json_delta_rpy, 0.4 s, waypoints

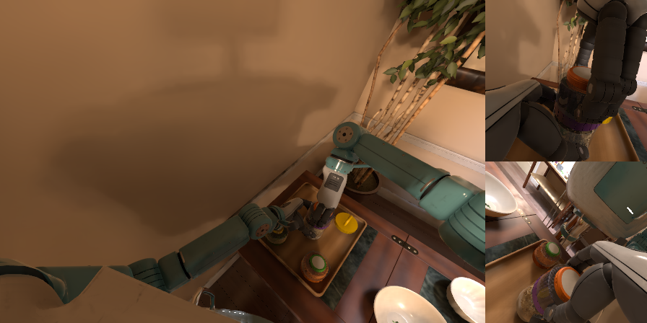R 436 -101 117, 0 0 -100, -97 26 0, 60, tips 15 10 124, 21 85 126, 4 84 126. L 435 -94 50, 0 -79 -62, -100 1 0, 61, tips 15 -10 125, 22 -85 125, 4 -85 125. Base. Camera 101 25 621, 65 22 -72, 31 -95 0

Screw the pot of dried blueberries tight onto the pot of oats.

{"right": {"position": {"x": -0.2, "y": 0.2, "z": -3.0}, "rotation": {"roll": 0.0, "pitch": 0.0, "yaw": -14.3}, "grip": 0.47, "thumb": {"thumb_x": 1.0, "thumb_y": 27.0, "thumb_z": -4.0}, "index": {"index_x": -1.0, "index_y": -16.1, "index_z": -1.0}, "middle": {"middle_x": 0.9, "middle_y": -11.0, "middle_z": -2.0}}, "left": {"position": {"x": 0.1, "y": 0.3, "z": -0.2}, "grip": 0.48, "thumb": {"thumb_x": 2.0, "thumb_y": -31.0, "thumb_z": -6.0}, "index": {"index_x": -1.0, "index_y": 21.0, "index_z": -3.0}, "middle": {"middle_x": 0.1, "middle_y": 12.4, "middle_z": -1.8}}, "base": {"forward": -0.1, "left": -0.1, "turn_left": 0.0}}
